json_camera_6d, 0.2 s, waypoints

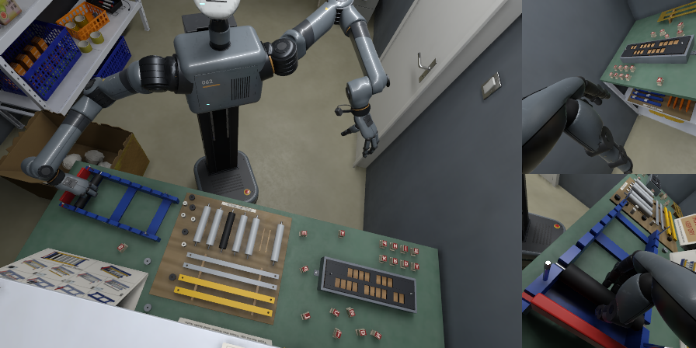R -744 70 1143, -19 38 91, 94 35 6, 30, tips 18 23 124, 26 69 125, 6 69 125, -14 43 56. L 371 -121 1044, -9 43 90, -69 -68 25, 96, tips 17 13 122, 29 -106 123, 6 -107 125, -18 -107 121. Base. Camera 1178, 9 -43 -90
{"right": {"position": [-0.744, 0.070, 1.143], "rotation": [0.291, -0.859, 0.420, 0.937, 0.346, 0.058], "gripper": 0.030, "thumb": [0.018, 0.023, 0.124], "index": [0.026, 0.069, 0.125], "middle": [0.006, 0.069, 0.125], "ring": [-0.014, 0.043, 0.056]}, "left": {"position": [0.371, -0.121, 1.044], "rotation": [-0.720, 0.595, -0.357, -0.688, -0.680, 0.254], "gripper": 0.096, "thumb": [0.017, 0.013, 0.122], "index": [0.029, -0.106, 0.123], "middle": [0.006, -0.107, 0.125], "ring": [-0.018, -0.107, 0.121]}, "base": [0.000, 0.000, 0.000]}

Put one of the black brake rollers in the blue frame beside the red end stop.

{"right": {"position": [-0.744, 0.070, 1.143], "rotation": [0.291, -0.859, 0.420, 0.937, 0.346, 0.058], "gripper": 0.035, "thumb": [0.018, 0.020, 0.124], "index": [0.026, 0.072, 0.125], "middle": [0.006, 0.072, 0.125], "ring": [-0.013, 0.043, 0.057]}, "left": {"position": [0.371, -0.121, 1.044], "rotation": [-0.720, 0.594, -0.358, -0.688, -0.680, 0.253], "gripper": 0.096, "thumb": [0.017, 0.013, 0.122], "index": [0.029, -0.106, 0.123], "middle": [0.006, -0.107, 0.125], "ring": [-0.018, -0.107, 0.121]}, "base": [0.000, 0.000, 0.000]}
